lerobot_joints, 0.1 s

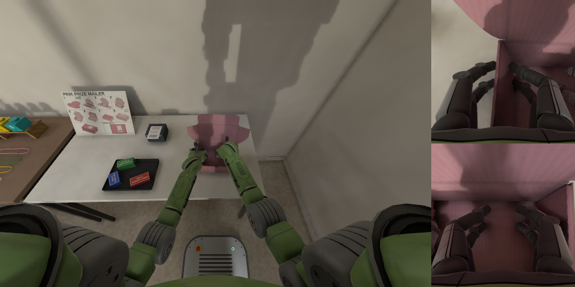R joints -19 -8 59 36 7 -68 132, 617 -60 28, 52 0 -85, -2 -100 -1, 40, tips 18 -28 146, 18 28 147, -18 33 147, -18 -40 148. L joints -14 -20 53 54 -5 -44 122, 623 104 41, 77 -2 -64, -3 -100 0, 18, tips 18 17 143, 18 -17 146, -18 -18 146, -18 26 147. Torso joints 711. Base. Head 0 52. Camera 101 1 792, 62 0 -79, 0 -100 0
{"right_j1.pos": -18.6, "right_j2.pos": -8.5, "right_j3.pos": 59.1, "right_j4.pos": 36.5, "right_j5.pos": 7.2, "right_j6.pos": -67.7, "right_j7.pos": 131.9, "right_grip.pos": 31, "right_thumb_x.pos": 18.5, "right_thumb_y.pos": -27.7, "right_thumb_z.pos": 146.4, "right_index_x.pos": 18.4, "right_index_y.pos": 27.8, "right_index_z.pos": 146.7, "right_middle_x.pos": -18.4, "right_middle_y.pos": 32.8, "right_middle_z.pos": 147.2, "right_ring_x.pos": -18.4, "right_ring_y.pos": -39.8, "right_ring_z.pos": 148.3, "left_j1.pos": -14.2, "left_j2.pos": -20.5, "left_j3.pos": 52.6, "left_j4.pos": 53.9, "left_j5.pos": -4.9, "left_j6.pos": -43.7, "left_j7.pos": 122.4, "left_grip.pos": 14, "left_thumb_x.pos": 18.2, "left_thumb_y.pos": 16.6, "left_thumb_z.pos": 143.5, "left_index_x.pos": 18.4, "left_index_y.pos": -17.4, "left_index_z.pos": 145.8, "left_middle_x.pos": -18.4, "left_middle_y.pos": -18.1, "left_middle_z.pos": 146.0, "left_ring_x.pos": -18.4, "left_ring_y.pos": 25.5, "left_ring_z.pos": 147.0, "t1.pos": 711.4, "forward.pos": 0.0, "left.pos": 0.0, "turn_left.pos": 0.0, "pan.pos": 0.0, "tilt.pos": 52.0}

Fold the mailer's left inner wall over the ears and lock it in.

{"right_j1.pos": -19.0, "right_j2.pos": -7.3, "right_j3.pos": 56.6, "right_j4.pos": 34.9, "right_j5.pos": 4.9, "right_j6.pos": -66.4, "right_j7.pos": 132.4, "right_grip.pos": 31, "right_thumb_x.pos": 18.5, "right_thumb_y.pos": -27.6, "right_thumb_z.pos": 146.3, "right_index_x.pos": 18.4, "right_index_y.pos": 28.3, "right_index_z.pos": 146.8, "right_middle_x.pos": -18.4, "right_middle_y.pos": 32.6, "right_middle_z.pos": 148.2, "right_ring_x.pos": -18.4, "right_ring_y.pos": -28.8, "right_ring_z.pos": 148.3, "left_j1.pos": -14.0, "left_j2.pos": -19.8, "left_j3.pos": 52.2, "left_j4.pos": 53.3, "left_j5.pos": -4.7, "left_j6.pos": -43.6, "left_j7.pos": 122.1, "left_grip.pos": 19, "left_thumb_x.pos": 18.2, "left_thumb_y.pos": 26.6, "left_thumb_z.pos": 145.5, "left_index_x.pos": 18.4, "left_index_y.pos": -15.2, "left_index_z.pos": 145.4, "left_middle_x.pos": -18.4, "left_middle_y.pos": -15.7, "left_middle_z.pos": 145.5, "left_ring_x.pos": -18.4, "left_ring_y.pos": 22.0, "left_ring_z.pos": 147.5, "t1.pos": 710.1, "forward.pos": -0.1, "left.pos": -0.1, "turn_left.pos": 0.0, "pan.pos": 0.0, "tilt.pos": 52.0}
